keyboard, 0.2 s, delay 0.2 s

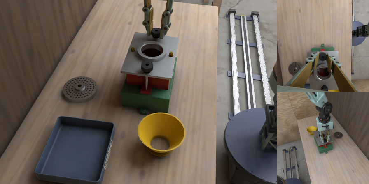R 65 542 824, 0 100 0, 93 0 -38, 34. Camera 1555, 1 72 70, 100 -1 0

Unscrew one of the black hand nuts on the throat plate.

> q17 x9
